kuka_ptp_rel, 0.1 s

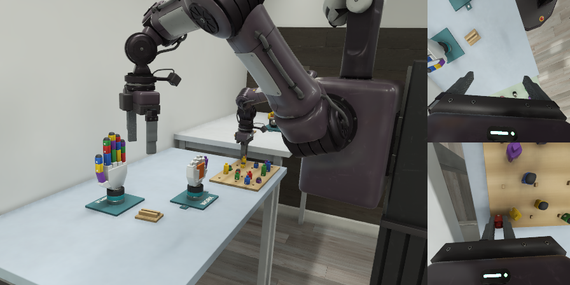R joints 104 43 -133 50 -69 29 89, 578 -482 32, 0 0 -100, -17 99 0, 16. L joints 160 43 -147 105 -81 43 -163, 443 310 270, 0 0 -100, -91 41 0, 110. Torso joints 625. Base. Camera -105 860 466, 52 -82 -24, -84 -54 5

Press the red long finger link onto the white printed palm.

R: PTP_REL {A1 1.63, A2 0.36, A3 0.15, A4 1.07, A5 -1.44, A6 -0.33, A7 -0.33}
R: GRIP(0.0)
L: PTP_REL {A1 0.14, A2 0.11, A3 -0.03, A4 0.11, A5 -0.05, A6 -0.02, A7 -0.02}
